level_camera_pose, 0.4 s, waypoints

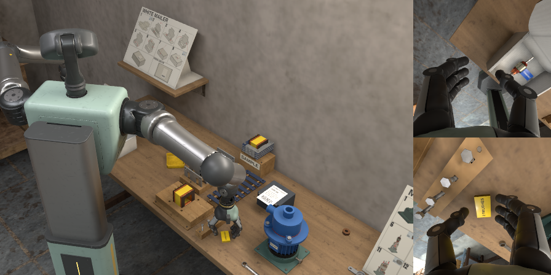R 94 1329 1225, 0 100 -1, 99 1 11, 49, tips 0 -35 145, 23 32 146, 0 32 146, -23 32 146. L -630 1190 1896, 2 100 6, 99 -2 -10, 50, tips 0 35 145, 23 -32 146, 0 -33 147, -23 -33 147. Base. Camera 2160, 1 58 81, 100 -2 0
R523832556500600499599501511049t500500500i500500500m500500500r500500500 L342797724502600506599498490050t500500500i500500500m500500500r500500500 B500500500

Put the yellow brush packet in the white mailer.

R524837556500600499599500511049t500499500 L342798724502600506599498490050i500499500r500500501
